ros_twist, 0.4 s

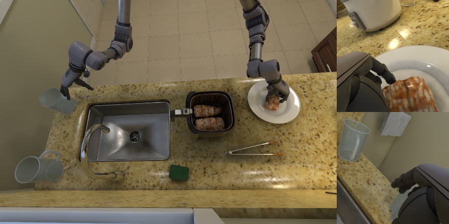R 573 -421 1120, 17 -3 -99, 55 -83 12, 96, tips 15 -12 123, 26 105 124, 5 106 125, -16 106 122, -40 102 103. L 410 585 941, 21 -1 -98, -4 -100 0, 27, tips 14 -17 125, 23 -75 126, 5 -43 70, -11 -41 62, -27 -38 56. Base. Camera 876 148 1786, -35 -15 -92, -16 98 -9

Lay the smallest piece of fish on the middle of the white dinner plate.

right_twist: {linear: {x: 0.000, y: 0.000, z: 0.000}, angular: {x: 0.00, y: 0.00, z: 0.00}}
right_gripper: {position: 0.096}
right_thumb: {thumb_x: 0.000, thumb_y: 0.000, thumb_z: 0.000}
right_index: {index_x: 0.000, index_y: 0.000, index_z: 0.000}
right_middle: {middle_x: 0.000, middle_y: 0.000, middle_z: 0.000}
right_ring: {ring_x: 0.000, ring_y: 0.000, ring_z: 0.000}
right_little: {little_x: 0.000, little_y: 0.000, little_z: 0.000}
left_twist: {linear: {x: 0.000, y: 0.000, z: -0.001}, angular: {x: 0.00, y: 0.00, z: 0.00}}
left_gripper: {position: 0.050}
left_thumb: {thumb_x: 0.000, thumb_y: 0.055, thumb_z: 0.001}
left_index: {index_x: 0.008, index_y: -0.060, index_z: 0.002}
left_middle: {middle_x: 0.000, middle_y: 0.000, middle_z: 0.012}
left_ring: {ring_x: 0.000, ring_y: 0.002, ring_z: 0.012}
left_little: {little_x: 0.000, little_y: 0.000, little_z: 0.007}
cmd_vel: {linear: {x: 0.000, y: 0.000}, angular: {z: 0.000}}
